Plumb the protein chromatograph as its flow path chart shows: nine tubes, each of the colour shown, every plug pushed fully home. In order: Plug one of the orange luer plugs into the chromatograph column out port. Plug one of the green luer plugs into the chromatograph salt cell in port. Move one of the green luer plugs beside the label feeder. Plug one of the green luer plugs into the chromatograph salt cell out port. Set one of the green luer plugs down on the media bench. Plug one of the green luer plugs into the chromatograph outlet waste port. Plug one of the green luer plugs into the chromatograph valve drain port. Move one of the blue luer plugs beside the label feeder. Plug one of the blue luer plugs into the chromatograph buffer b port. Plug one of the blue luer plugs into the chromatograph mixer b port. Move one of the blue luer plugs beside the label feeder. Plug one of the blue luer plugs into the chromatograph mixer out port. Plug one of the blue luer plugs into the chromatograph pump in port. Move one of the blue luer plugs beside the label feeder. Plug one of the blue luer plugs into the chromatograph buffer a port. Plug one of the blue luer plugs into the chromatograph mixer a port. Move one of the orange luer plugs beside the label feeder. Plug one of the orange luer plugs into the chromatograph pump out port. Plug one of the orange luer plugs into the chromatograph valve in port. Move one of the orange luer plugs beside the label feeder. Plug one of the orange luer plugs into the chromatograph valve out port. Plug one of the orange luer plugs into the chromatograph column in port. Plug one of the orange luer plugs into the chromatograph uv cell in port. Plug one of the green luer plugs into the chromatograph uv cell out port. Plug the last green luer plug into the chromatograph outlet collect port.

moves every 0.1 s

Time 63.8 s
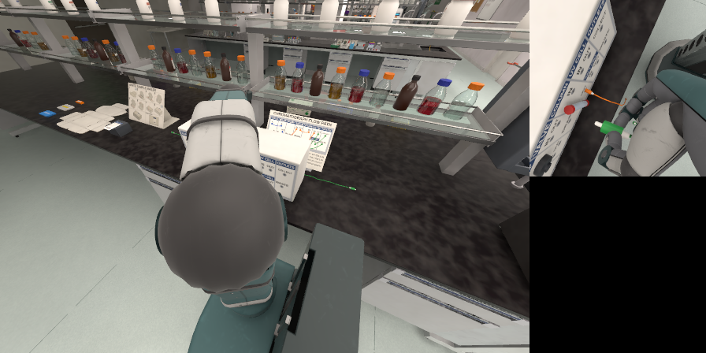C545 R476597387452558566555578472001t519536606i518557608m506546563e493532271 E434546

R516554495501504500500
R514554498502504500500
R512555500504503500500
R510555503505502500500
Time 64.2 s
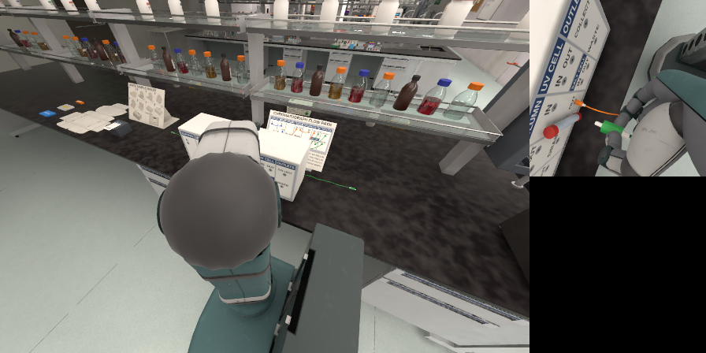C545 R481621386455555570554579472001t519536606i518557608m506546563e493532276 E434546

R508555506505502500500
R507556508506502500500
R507556509507502500500
R507555509507502500500
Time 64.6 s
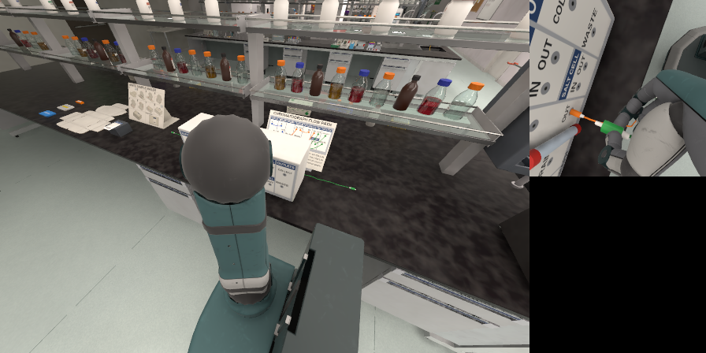C545 R483644390457549576553582477001t519536606i518557608m506546563e491532294 E434546

R507554511505502500500
R508553513503502500500
R511548517499503500500
R513540521495503500500
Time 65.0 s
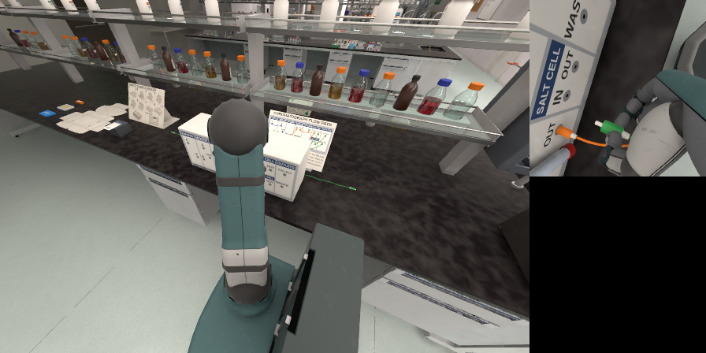C545 R486664394459545579552583480001t519536606i518557608m506546563e491539320 E434546

R512529520493503500500
R510519516494502500500
R507509509496501500500
Rt501513493i503486491
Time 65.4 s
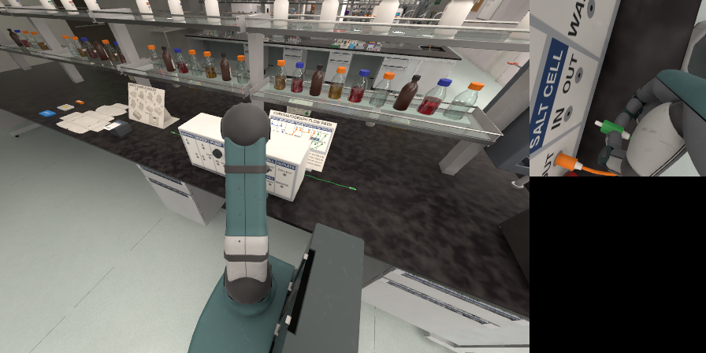C545 R490675402462552576551581470001t519536606i518557608m506546563e492546331 E434546

Rt500509496i502490494m500500499
Rt500507497i502492495
hold
hold
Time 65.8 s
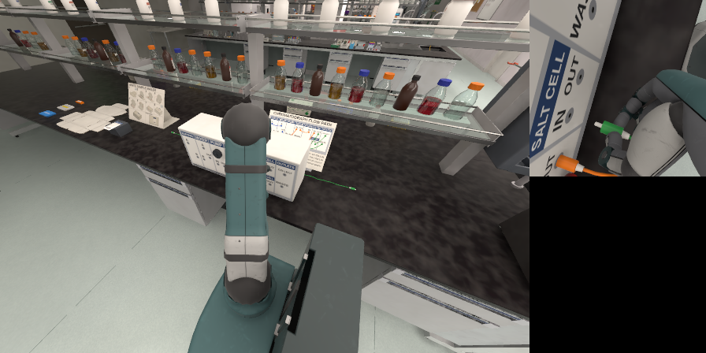C545 R490675402462553576551580470001t518535606i519557608m506546562e492546331 E434546

hold
hold
hold
hold
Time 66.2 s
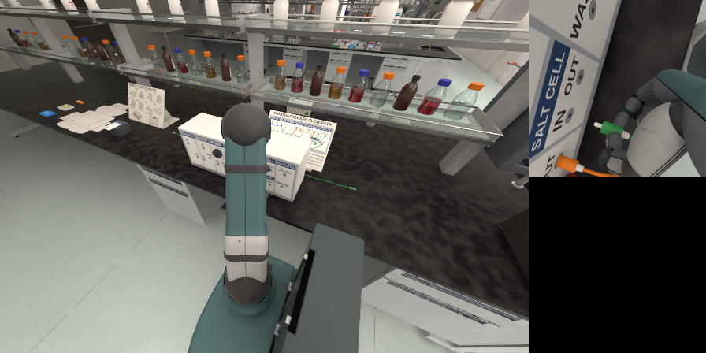C545 R490675402462553576551580470001t518535606i519557608m506546562e492546331 E434546

hold
hold
hold
hold
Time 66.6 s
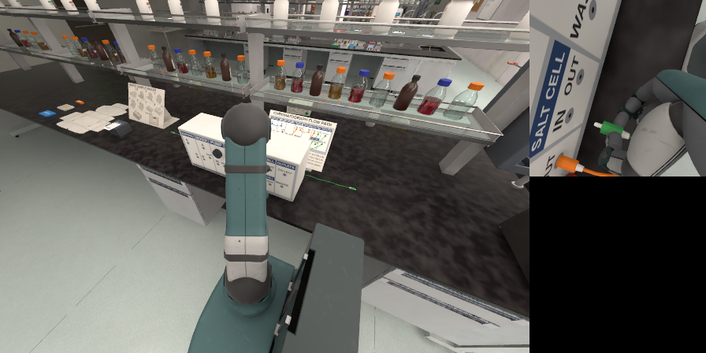C545 R490675402462553576551580470001t518535606i519557608m506546562e492546331 E434546

hold
hold
hold
hold
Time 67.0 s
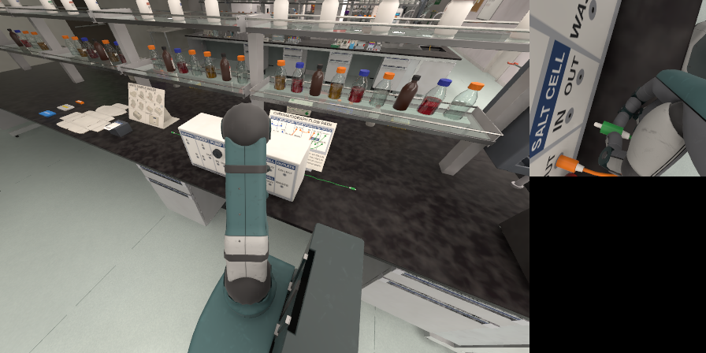C545 R490675402462553576551580470001t518535606i519557608m506546562e492546331 E434546

hold
hold
hold
hold
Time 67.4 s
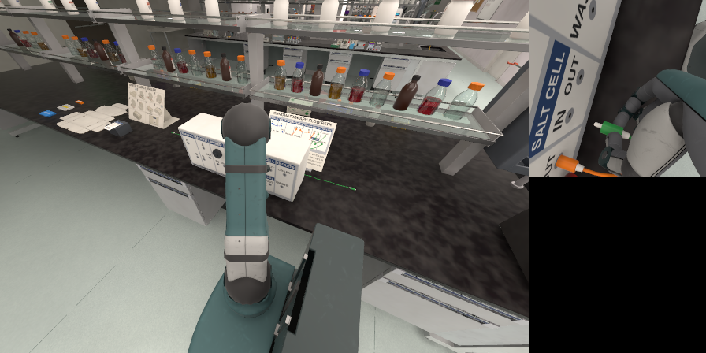C545 R490675402462553576551580470001t518535606i519557608m506546562e492546331 E434546

hold
hold
hold
hold
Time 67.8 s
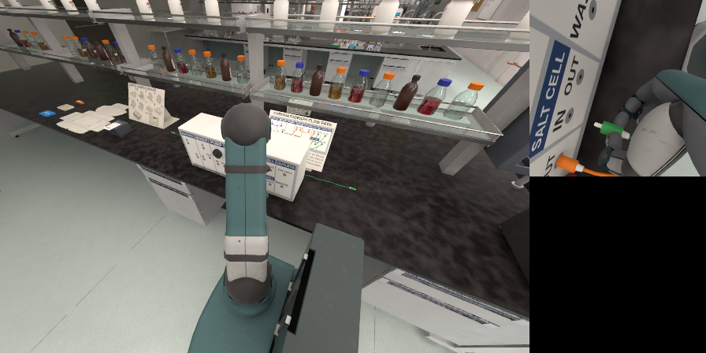C545 R490675402462553576551580470001t518535606i519557608m506546562e492546331 E434546

hold
hold
hold
hold
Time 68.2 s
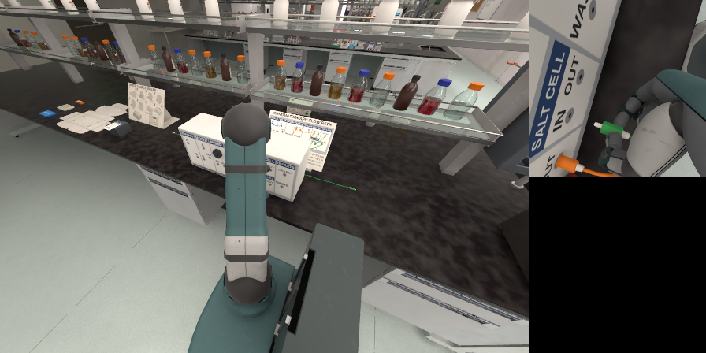C545 R490675402462553576551580470001t518535606i519557608m506546562e492546331 E434546

hold
hold
hold
R502500505499499499500
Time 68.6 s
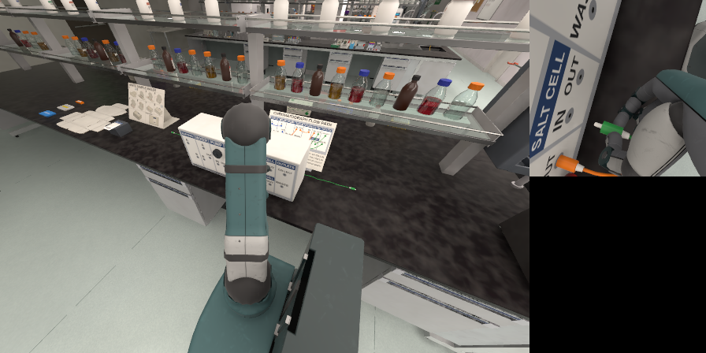C545 R490675402462553576551580470001t518535606i519557608m506546562e492546331 E434546

R505500510
R506500512499499499500
R505500511500499499500
R504499508
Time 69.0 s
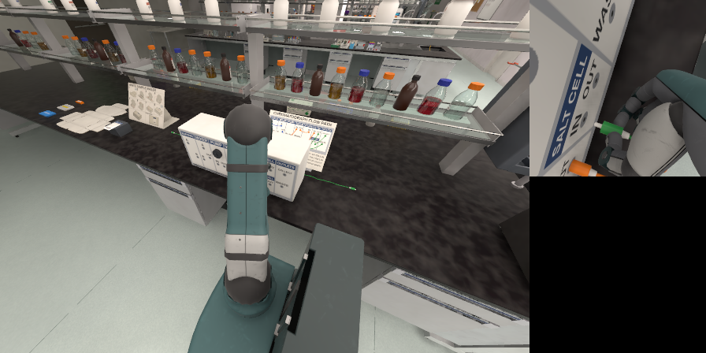C545 R492676406461554575553579470001t518535606i519557608m506546562e493547333 E434546

R504499505
R503500503
R501500502
hold
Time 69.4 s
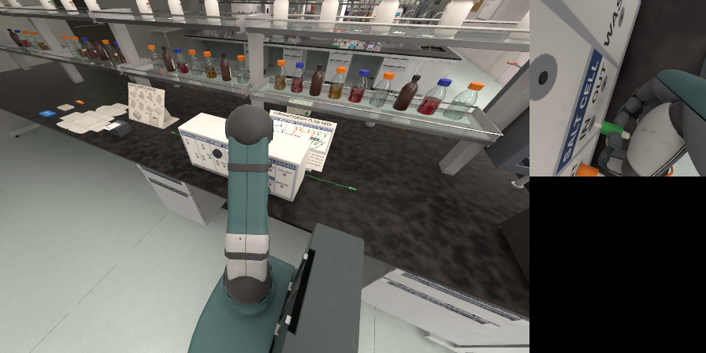C545 R493675408462554575553579470001t518535606i519557608m506546562e494547334 E434546

hold
R500500499
hold
hold
